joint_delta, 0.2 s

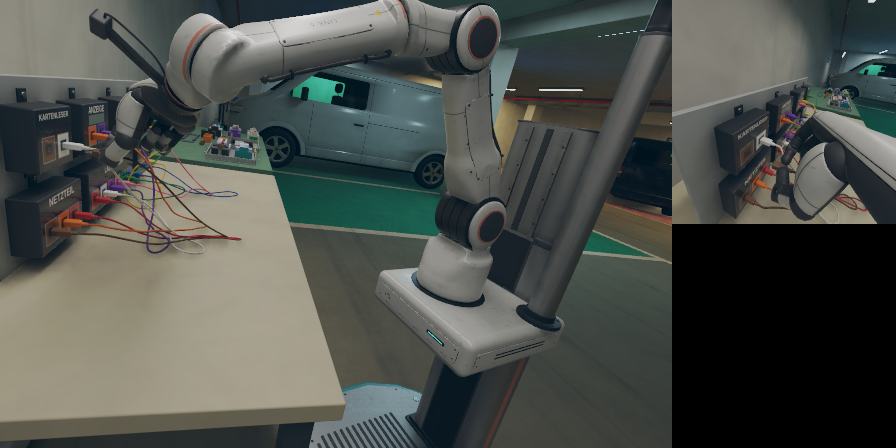R joints 2 21 91 136 -69 -28, 743 -207 1054, 48 -24 -84, -12 -97 21, 0, tips 25 52 155, 26 79 156, 9 64 89, -14 61 79, -31 59 72. Torso joints 448. Base. Camera 709 496 1210, -50 -80 -31, -86 47 18

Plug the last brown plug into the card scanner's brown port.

R497566407551422558501t503519490i504482490m500500500r499500500l501499501 B500500500
